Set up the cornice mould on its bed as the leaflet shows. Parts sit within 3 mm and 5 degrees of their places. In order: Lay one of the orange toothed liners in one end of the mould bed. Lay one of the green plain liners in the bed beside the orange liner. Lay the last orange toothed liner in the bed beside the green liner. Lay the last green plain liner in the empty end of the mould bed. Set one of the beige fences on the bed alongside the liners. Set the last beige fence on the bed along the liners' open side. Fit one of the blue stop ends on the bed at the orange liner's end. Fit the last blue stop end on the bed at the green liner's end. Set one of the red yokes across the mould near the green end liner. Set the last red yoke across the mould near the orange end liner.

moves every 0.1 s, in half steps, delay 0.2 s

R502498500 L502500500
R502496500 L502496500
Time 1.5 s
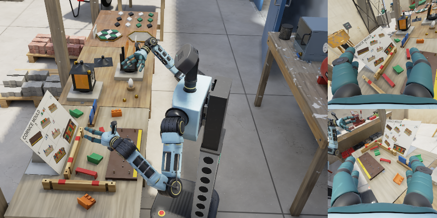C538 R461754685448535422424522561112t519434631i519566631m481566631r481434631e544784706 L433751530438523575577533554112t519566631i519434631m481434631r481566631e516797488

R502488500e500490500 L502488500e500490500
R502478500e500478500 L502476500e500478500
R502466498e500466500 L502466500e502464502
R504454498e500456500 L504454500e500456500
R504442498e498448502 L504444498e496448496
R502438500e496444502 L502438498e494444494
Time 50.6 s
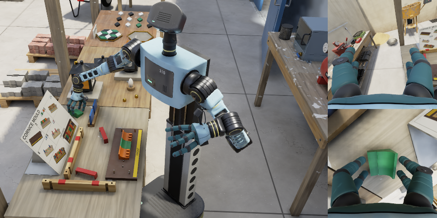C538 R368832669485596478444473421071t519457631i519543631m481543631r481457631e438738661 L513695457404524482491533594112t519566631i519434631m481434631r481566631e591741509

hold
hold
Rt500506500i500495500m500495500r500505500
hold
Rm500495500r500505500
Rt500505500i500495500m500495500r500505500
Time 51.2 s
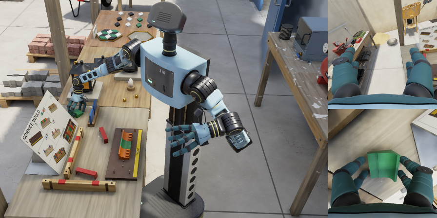C538 R368833669485596478444473421067t519459631i519542631m481542631r481458631e437738661 L513695457404524482491533594112t519566631i519434631m481434631r481566631e591741509

Rt500505500i500495500m500495500r500505500
Rt500505500i500495500m500495500r500505500
Rt500501500i500499500m500499500r500501500
Rt500506499i500490499m500490499r500509499
Rt500512498i500481497m500481497r500518497
Rt500517497i500474495m500474495r500525495
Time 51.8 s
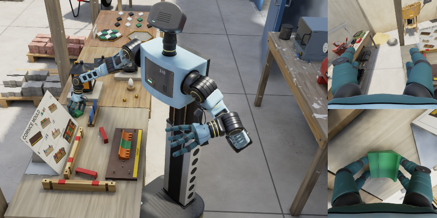C538 R368833669485596478444473421058t519464631i519538631m481538631r481463631e437738661 L513695457404524482491533594112t519566631i519434631m481434631r481566631e591741509

R502496500m500476495
R502482502
R502466500i500477495
R504454494502502500500
R509452484502504500500
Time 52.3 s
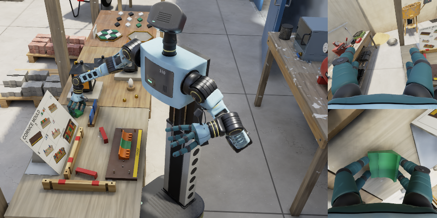C538 R368831670485596478444473421054t519465631i519536631m481536631r481465631e439738663 L513695457404524482491533594112t519566631i519434631m481434631r481566631e591741509

R519452467504506500500
R526452453506510498500
R533452436508514498500
R539452422508516498500
R546452408508520498500
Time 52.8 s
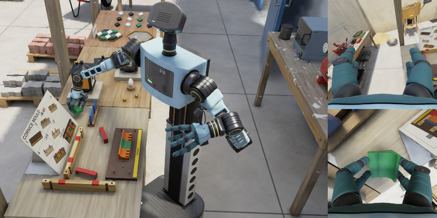C538 R371821664485597483441477423054t519465631i519536631m481536631r481465631e449733672 L513695457404524482491533594112t519566631i519434631m481434631r481566631e591741509

R551454396508522498500
R557458387508524498500
R559460381506526500500
R561466377504526500500
R563472377500526500500
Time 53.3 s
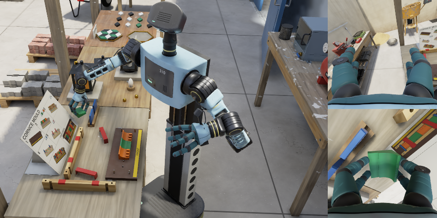C538 R381811643484598492429483432054t519465631i519536631m481536631r481465631e456732676 L513695457404524482491533594112t519566631i519434631m481434631r481566631e591741509

R565480377498526500500
R569486381498526502500
R575490383496526502500
R577494384496526502500
R581498386494526500500
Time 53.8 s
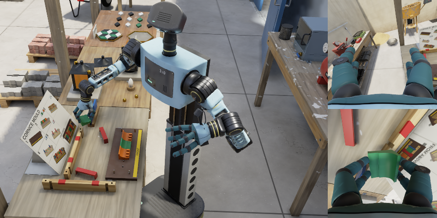C538 R395807617482598497417483447054t519465631i519536631m481536631r481465631e459740670 L513695457405524482491533594112t519566631i519434631m481434631r481566631e591741509

R583500388494526500500
R587500392494526500500
R591500394494526500500
R595502398494528500500
R598504402494528500500
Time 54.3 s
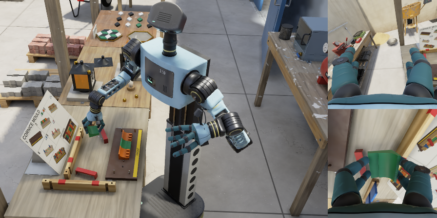C538 R413806592480598498408481466054t519465631i519536631m481536631r481465631e465751656 L513695457405524482491533594112t519566631i519434631m481434631r481566631e591740509

R602506407494526500500e547530430
R604508409494526500500e549522432
R606512415496526502500e553516432
R606516419496526502500e557510433
R599520429496522504500e553506440
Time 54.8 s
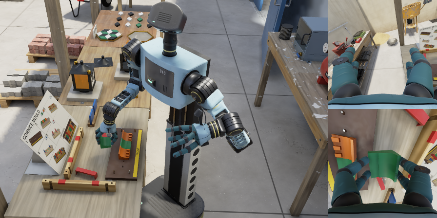C538 R435808570479598499403479486054t519465631i519536631m481536631r481465631e476758640 L513695457404524482491533594112t519566631i519434631m481434631r481566631e591740509

R585522440496518504500e544502448
R564524457498514502500
R543522472
R523518487498504500500
R510510496
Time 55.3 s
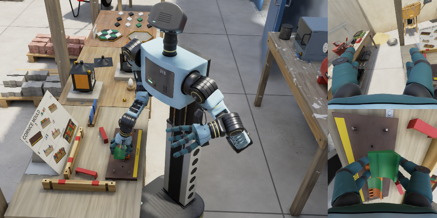C538 R453813556476597501403476501054t519465631i519536631m481536631r481465631e485759630 L514695456404524482491533594112t519566631i519434631m481434631r481566631e591740509

R504506502
hold
hold
hold
hold
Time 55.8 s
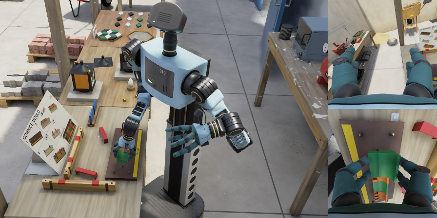C538 R456815555476597501403476503054t519465631i519536631m481536631r481465631e486758629 L514695457404523482491533594112t519566631i519434631m481434631r481566631e591740509

hold
R498498504
hold
R498498504
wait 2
R498512502500500502500
R498524500500500506500
R498536500
R500542502
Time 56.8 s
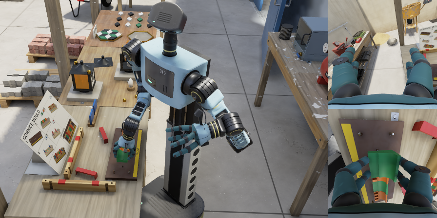C538 R455816555475597501403475503054t519465631i519536631m481536631r481465631e485759629 L514695457404523482491533594112t519566631i519434631m481434631r481566631e591741509

R500542504
R500536504
R500528504
R500522504498500500500
R500518502
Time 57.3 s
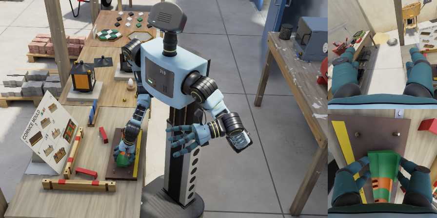C538 R455825555473596501404473502054t519465631i519536631m481536631r481465631e485759629 L513695457404524482491533594112t519566631i519434631m481434631r481566631e591740509

R498514502
R498510502
hold
hold
hold
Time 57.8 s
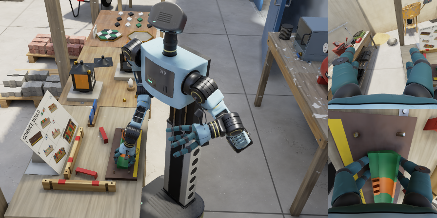C538 R455828555474596500404474503054t519465631i519536631m481536631r481465631e484759628 L514695457404523482491533594112t519566631i519434631m481434631r481566631e591740509

R498504502t500512499i500482497m500482497r500518497
Rt500504499i500494499m500494499r500506499
Rt500499500i500501500m500501500r500499500
R498500504t500497500i500503500m500503500r500497500
R498486504t500495500i500504500m500505500r500495500
R500470502t500491500i500508500m500508500r500492500
R500452502i500506500m500506500r500493500
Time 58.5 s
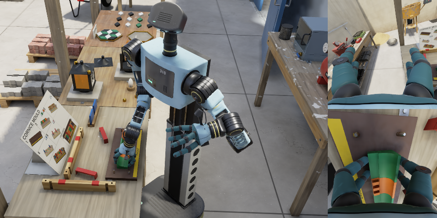C538 R455828556474597500404474503060t519463631i519538631m481538631r481462631e484759629 L514695457404523482491533594112t519566631i519434631m481434631r481566631e591741509

R496440502t500496500m500503500r500496500
R478438511496498498500i500501500e491500520
R453444522492498496500
R421460532486498495500
R396474539482498495500
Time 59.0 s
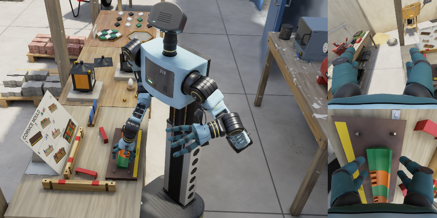C538 R453817556474597499403474502073t519455631i519544631m481544631r481456631e484759632 L514695457404523482491533594112t519566631i519434631m481434631r481566631e591741509

R380484537484498499500
R375488534488498503500
R373492526492500506500
R373496524496500508500
R373502526500502508500e434500497
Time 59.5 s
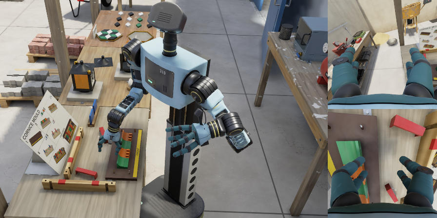C538 R430812563476596488403476504073t519455631i519544631m481544631r481456631e474759639 L513695457404523482491533594112t519566631i519434631m481434631r481566631e591741509

R375506528504502508500
R375508530508502508500
R377508530512502507500
R387508525516502505500
R405508520516502503500
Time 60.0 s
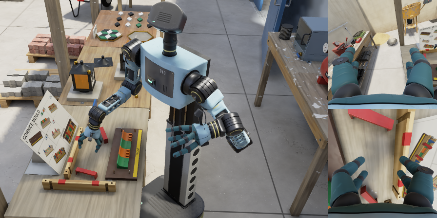C538 R402813569471595491404471504073t519455631i519544631m481544631r481456631e459758637 L513695457404524482491533594112t519566631i519434631m481434631r481566631e591740509

R431512515512502501500
R456516510508502502500
R478514507
R492510504
hold
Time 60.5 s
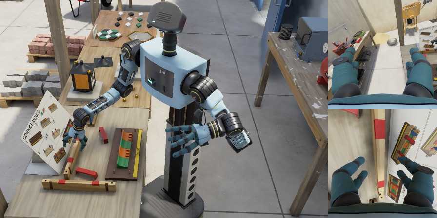C538 R385816572470595500405470502073t519455631i519544631m481544631r481456631e450757631 L513695457404524482491533594112t519566631i519434631m481434631r481566631e591741509

hold
hold
hold
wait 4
R504512502t500513500i500488500m500488500r500512500
R504524502502502502500
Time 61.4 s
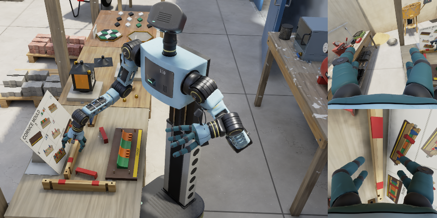C538 R384817572469595501405469502073t519455631i519544631m481544631r481456631e450757631 L513695457404524482491533594112t519566631i519434631m481434631r481566631e591740509

R504536502t500513500i500488500m500488500r500512500
R502538502t500510500i500488500m500488500r500512500
R500534502t500504500i500494499m500494499r500506499
R500524502498500500500t500503500i500496500m500496500r500504500
R500514502t500504500i500494499m500494499r500506499
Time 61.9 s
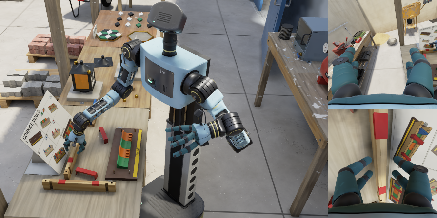C538 R385824572469595502405468503040t519472631i519528631m481528631r481472631e451758629 L513695457404524482491533594112t519566631i519434631m481434631r481566631e591740509

R500508502t500510498i500485497m500486497r500514497
Rt500502499i500496499m500496499r500504499
Rt500499501i500502501m500502501r500498501
Rm500506502
Rt500498501
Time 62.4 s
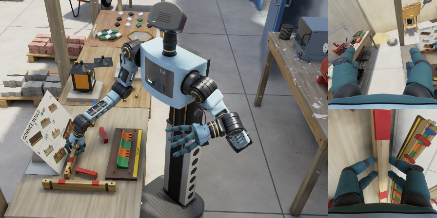C538 R385826572469595501405469503028t519477630i519521630m481521630r481479630e451758629 L513695457404524482491533594112t519566631i519434631m481434631r481566631e591741509

hold
Rt500505500i500495500m500495500r500505500
hold
Rt500505500i500495500m500494500r500505500
Rt500505500i500495500m500495500r500505500
Rt500505500i500495500m500495500r500505500
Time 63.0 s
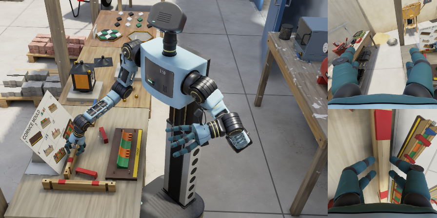C538 R385826572469595501405469503026t519479631i519521631m481521631r481479631e451758629 L513695457404524482491533594112t519566631i519434631m481434631r481566631e591741509

Rt500505500i500495500m500499500r500505500
Rt500503499i500495498m500494498r500505499
Rt500509496i500484494m500484494r500514495
Rt500515493i500475488m500474488r500522489
Rt500517492i500474487m500473487r500525487
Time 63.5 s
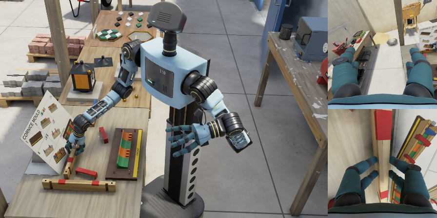C538 R385826572469595501405469503019t519483631i519518631m481518631r481483631e451758629 L513695457404524482491533594112t519566631i519434631m481434631r481566631e591741509

R502496502i500475488m500475488
R502482502r500524488
R502464502500498500500t500516493
R506446504502492498500
R516434503502482498500
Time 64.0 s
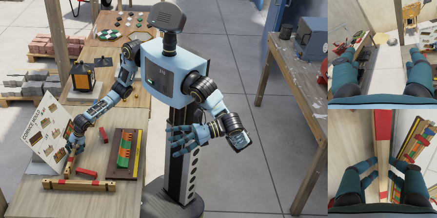C538 R385824572469595501405469503017t519484630i519517631m481517631r481484631e451758629 L513695457404524482491533594112t519566631i519434631m481434631r481566631e591741509

R530430505504464496500
R542430506506448494500e486486553
R550436506510438492500
R556446505510434492500
R560456505510434492500
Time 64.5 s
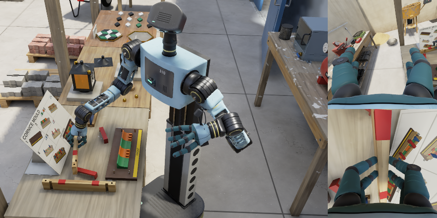C538 R391809573472596496407472476017t519484630i519517631m481517631r481484631e450756638 L513695457404523482491533594112t519566631i519434631m481434631r481566631e591741509

R562464505510432492500
R562472503512432493500
R564478503512432493500
R564482503512432493500
R564486505510432494500
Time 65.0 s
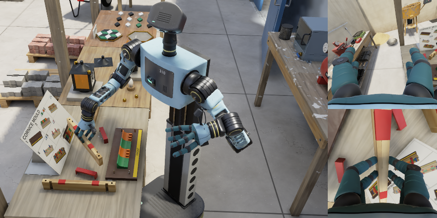C538 R405802573480598492430480432017t519484630i519517631m481517631r481484631e446752648 L513695457404524482491533594112t519566631i519434631m481434631r481566631e591741509

R564490505510432496500
R564492505510432496500
R564494507508432496500
R562496507508432494500
R562498509508432494500
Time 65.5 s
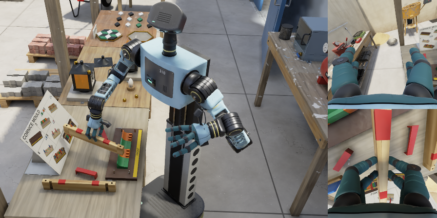C538 R418800574488599491472488405017t519484630i519517631m481517631r481484631e442747653 L513695457404524482491533594112t519566631i519434631m481434631r481566631e591741509

R562498507506432496500
R560498509504432496500
R562500509504432494500
R561500511504432494500
R561502511504434494500
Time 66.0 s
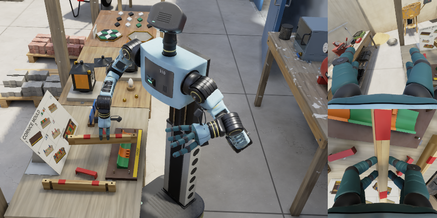C538 R432800575496599491523492403017t519484630i519517631m481517631r481484631e438743656 L513695457404524482491533594112t519566631i519434631m481434631r481566631e591741509

R561500511502434494500
R561502513500434494500
R561504513500432492500
R561504515500432490500
R559506515500434490500
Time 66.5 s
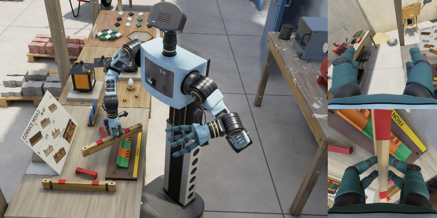C538 R445801577505600492567491426017t519484630i519517631m481517631r481484631e435740657 L513695457404524482491533594112t519566631i519434631m481434631r481566631e591741509

R559508515497434488500
R557510515495434488500
R555512518495434486500
R549516518495440488500i500476489m500476489r500525487
R543518514495450488500
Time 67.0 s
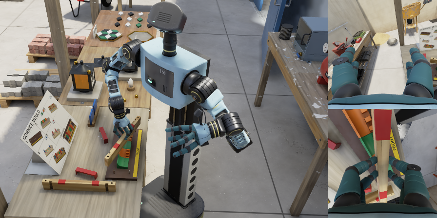C538 R458803580516599496593484468017t519484630i519517631m481517631r481484631e433739657 L513695457404524482491533594112t519566631i519434631m481434631r481566631e591741509

R533518511496462490500
R524518509498474492500
R514514507498484496500
R506510504
hold
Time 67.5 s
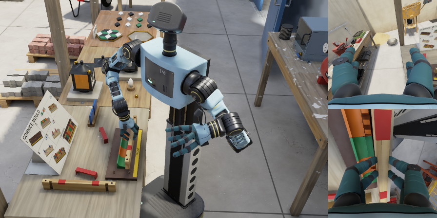C538 R465807582523597499597477496017t519484630i519517631m481517631r481484631e433740656 L513695457404524482491533594112t519566631i519434631m481434631r481566631e591741509

hold
hold
R500510502
R502522502498502500500
R502530504
R500530504
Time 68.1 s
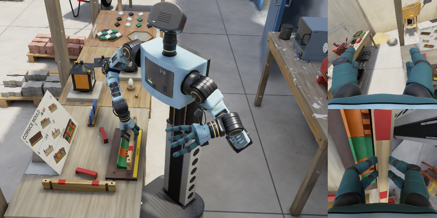C538 R466809582523597499597477497017t519484630i519517631m481517631r481484631e434740655 L513695457404524482491533594112t519566631i519434631m481434631r481566631e591741509

R498528502
R498524502
R500522502
R500522502
R500522502
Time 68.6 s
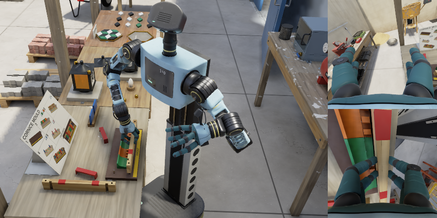C538 R466816583523597498597477496017t519484630i519517631m481517631r481484631e435742655 L513695457404524482491533594112t519566631i519434631m481434631r481566631e591741509

R500522502
R500518502
R500514502
R500508502
hold
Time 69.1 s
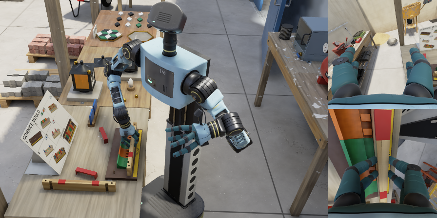C538 R466821583523597498597477496017t519484630i519517631m481517631r481484631e436743654 L513695457404524482491533594112t519566631i519434631m481434631r481566631e591741509

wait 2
R500506502t500508497i500487495m500487495r500513494
Rt500499500i500499500m500499500r500499500
R500504502t500498500i500502500m500502500r500498500
R500498502t500496500i500504500m500504500r500496500
R500476502t500490500i500510500m500510500r500489500
R498452500t500486500i500513500m500513500r500485500e496492508
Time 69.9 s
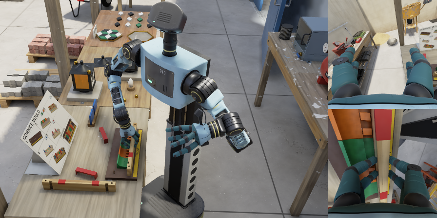C538 R466821583523597498597477496021t519482630i519519631m481519631r481482631e436743654 L513695457404523482491533594112t519566631i519434631m481434631r481566631e591741509

R489442488498506504500t500490500i500510500m500510500r500489500e494492506
R481446475496516508500m500505500r500495500
R458460448493534512500
R441476425489548517500
R426488407487558517500
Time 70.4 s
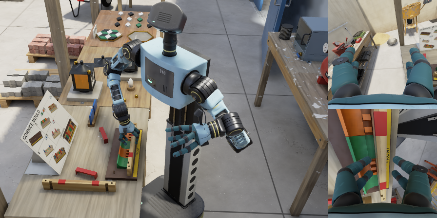C538 R463812580520598496597479491046t519469630i519531631m481531631r481469631e435742654 L513695457404523482491533594112t519566631i519434631m481434631r481566631e591741509

R418496404487562515500
R414500404486566509500
R414504404486566505500
R412506404486566503500
R410508404488566499500
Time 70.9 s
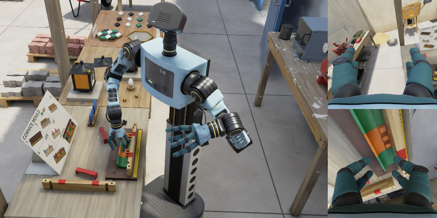C538 R446810559506598481586486451046t519469630i519531631m481531631r481469631e438749644 L513695457404524482491533594112t519566631i519434631m481434631r481566631e591741509

R410510406488568495500
R410510406488568493500
R410510408489568488500
R408508410491566486500
R410508412491564482500
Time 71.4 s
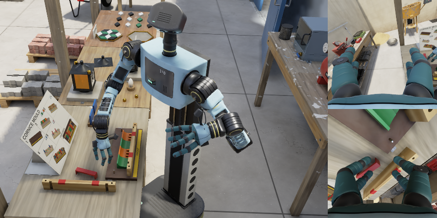C538 R427812538497596473551478417046t519469630i519531631m481531631r481469631e440754626 L513695457405524482491533594112t519566631i519434631m481434631r481566631e591741509

R416508418493560480500
R429508429495550480500
R446510446497540484500
R462512466498526490500
R479514481498516494500
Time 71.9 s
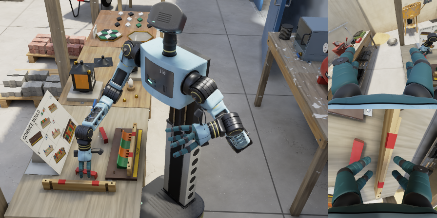C538 R408814520499595470508470405046t519469630i519531631m481531631r481469631e438752605 L513695456405524482490533594112t519566631i519434631m481434631r481566631e591741509

R490512492498508498500
R496508498
hold
hold
hold
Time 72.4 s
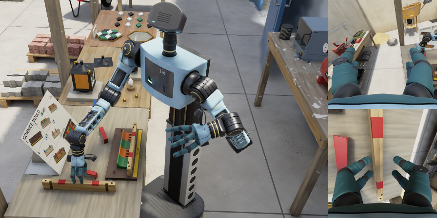C538 R404817516499595469497469405046t519469630i519531631m481531631r481469631e438750600 L513695457404524482491533594112t519566631i519434631m481434631r481566631e591741509

R500514504500502500500t500504500i500495500m500495500r500504500
R500526506
R500538506i500495500m500495500r500504500
R500538504i500498500r500502500
R500534502498500500500t500506499i500490498m500489498r500511498
R500524502t500502500i500495499m500495499r500504499
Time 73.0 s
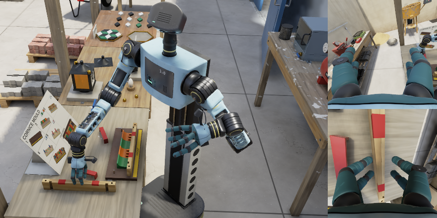C538 R404822516499595470496470405038t519472630i519527631m481526631r481473631e439750599 L513695457404524482491533594112t519566631i519434631m481434631r481566631e591741509

R500514502t500509498i500485496m500486496r500514496
R500508502t500499501i500504501m500505501r500497501
hold
Ri500509502m500509502r500493502
Ri500504501m500505501
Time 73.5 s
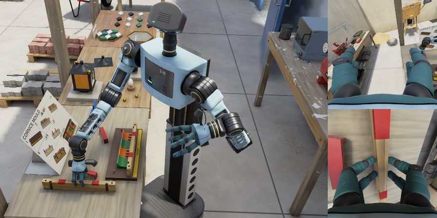C538 R404826516499595469496469405026t519478630i519520630m481520630r481480629e439749597 L513695457404524482491533594112t519566631i519434631m481434631r481566631e591741509

Rm500502500
Rr500499500
Rt500505500i500495500m500495500r500505500
Rr500505500
Ri500495500m500495500
Rt500505500i500495500m500495500r500505500
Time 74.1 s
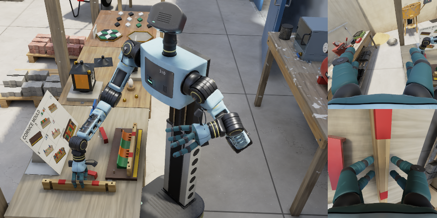C538 R404826516499595469496469405031t519477631i519524631m481524631r481476631e439749597 L513695457404524482491533594112t519566631i519434631m481434631r481566631e591741509

Rt500505500i500495500m500495500r500504500
Rt500505500i500495500m500495500r500504500
Rt500499500i500499500m500499500r500505500
Rt500501500i500498500m500498500r500501500
Rt500508497i500488496m500489496r500509497
Rt500515494i500479491m500479491r500518492
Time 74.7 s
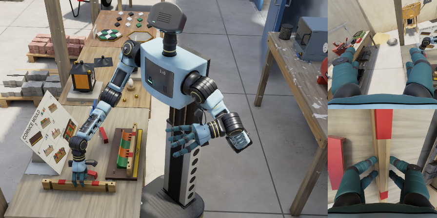C538 R404826516499595469496469405022t519481631i519519632m481520632r481482631e439749597 L513695457404524482491533594112t519566631i519434631m481434631r481566631e591741509

R500496504t500518492i500472487m500473487r500525488
R500480504i500474487
R500464504i500475488
R502450508500498500500m500476489
R507442514502492500500
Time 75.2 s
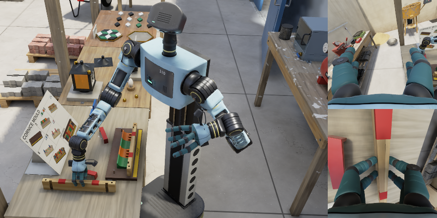C538 R404824516499595469496469405017t519483631i519516631m481516630r481483631e439750599 L513695456404524482491533594112t519566631i519434631m481434631r481566631e591741509

R517434529502480502500
R528428547504466504500
R541426566506452506500
R550430580508442508500
R554438592508436508500e488502583
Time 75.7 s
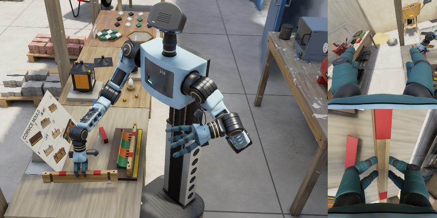C538 R409810523502596471513471405017t519483631i519516631m481516630r481483631e437752610 L513695456404523482491533594112t519566631i519434631m481434631r481566631e591741509

R556448598508432508500
R559462601508432508500
R559474601510432506500
R559488603510432504500
R559496603508430504500
